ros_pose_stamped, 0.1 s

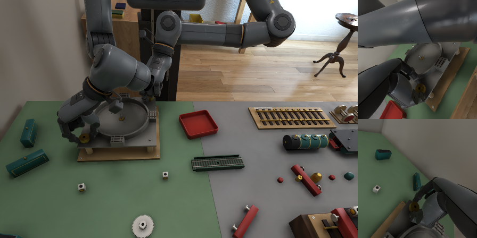R 529 -270 78, 0 0 -100, 9 -100 0, 10, tips 17 27 123, 25 64 124, 6 44 65, -13 42 58. L 377 -82 81, 1 0 -100, -88 48 -1, 9, tips 17 -28 123, 25 -62 125, 6 -45 63, -14 -43 56. Base. Camera 903 -113 510, -68 18 -71, 17 98 9
right_pose: {position: {x: 0.5291, y: -0.2698, z: 0.0782}, orientation: {x: 0.999, y: 0.044, z: -0.001, w: 0.001}}
right_gripper: {position: 0.0097}
right_thumb: {thumb_x: 0.0169, thumb_y: 0.0274, thumb_z: 0.1229}
right_index: {index_x: 0.0250, index_y: 0.0635, index_z: 0.1244}
right_middle: {middle_x: 0.0056, middle_y: 0.0437, middle_z: 0.0648}
right_ring: {ring_x: -0.0134, ring_y: 0.0416, ring_z: 0.0580}
left_pose: {position: {x: 0.3770, y: -0.0821, z: 0.0806}, orientation: {x: -0.512, y: 0.859, z: -0.002, w: 0.005}}
left_gripper: {position: 0.0090}
left_thumb: {thumb_x: 0.0167, thumb_y: -0.0280, thumb_z: 0.1232}
left_index: {index_x: 0.0249, index_y: -0.0622, index_z: 0.1248}
left_middle: {middle_x: 0.0056, middle_y: -0.0447, middle_z: 0.0635}
left_ring: {ring_x: -0.0135, ring_y: -0.0426, ring_z: 0.0562}
base: {forward: 0.0000, left: 0.0000, turn_left: 0.000}

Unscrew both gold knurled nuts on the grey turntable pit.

right_pose: {position: {x: 0.5285, y: -0.2693, z: 0.0791}, orientation: {x: 0.997, y: 0.084, z: -0.001, w: 0.001}}
right_gripper: {position: 0.0000}
right_thumb: {thumb_x: 0.0171, thumb_y: 0.0334, thumb_z: 0.1215}
right_index: {index_x: 0.0240, index_y: 0.0569, index_z: 0.1225}
right_middle: {middle_x: 0.0056, middle_y: 0.0437, middle_z: 0.0647}
right_ring: {ring_x: -0.0133, ring_y: 0.0417, ring_z: 0.0579}
left_pose: {position: {x: 0.3774, y: -0.0812, z: 0.0805}, orientation: {x: -0.470, y: 0.883, z: -0.002, w: 0.004}}
left_gripper: {position: 0.0071}
left_thumb: {thumb_x: 0.0167, thumb_y: -0.0270, thumb_z: 0.1232}
left_index: {index_x: 0.0249, index_y: -0.0632, index_z: 0.1248}
left_middle: {middle_x: 0.0056, middle_y: -0.0442, middle_z: 0.0638}
left_ring: {ring_x: -0.0134, ring_y: -0.0422, ring_z: 0.0568}
